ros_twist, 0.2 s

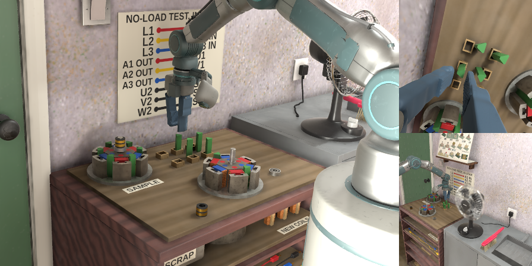R 709 -200 101, 1 0 -100, -99 14 -1, 23. Camera -204 929 604, 56 -75 -34, -79 -61 6

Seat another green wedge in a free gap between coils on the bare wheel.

twist: {linear: {x: 0.002, y: 0.000, z: -0.041}, angular: {x: 0.00, y: 0.00, z: 0.00}}
gripper: {position: 0.023}
